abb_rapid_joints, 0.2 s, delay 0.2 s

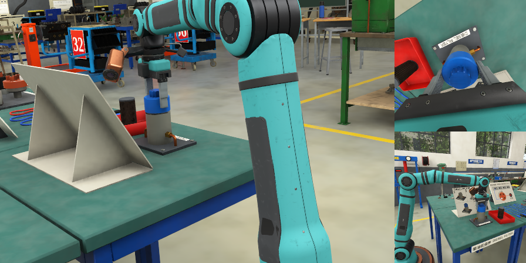R joints 17 7 89 0 83 -97, 707 -198 131, 0 0 -100, -98 18 0, 73. Base. Camera -379 616 423, 72 -64 -28, -67 -74 -6
MoveAbsJ [17.0,7.4,88.9,0.0,83.2,-96.6], vmax, fine, tool0;
g_MoveTo 73.2;
Set_base [0.0,0.0,0.0];

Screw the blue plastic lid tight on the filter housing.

MoveAbsJ [17.0,7.4,88.9,-0.1,83.4,-35.9], vmax, fine, tool0;
g_MoveTo 63.4;
